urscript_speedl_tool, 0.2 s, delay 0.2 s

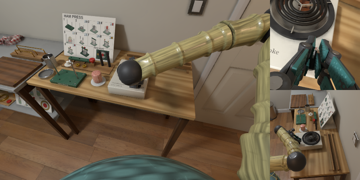R 15 446 488, 13 74 66, 98 1 -21, 11. Camera 1400, 0 73 68, 100 0 0

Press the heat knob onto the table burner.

speedl(in_tool([-0.031, 0.002, 0.028, 0.00, 0.00, 0.00]), a=5)
rq_move(255)
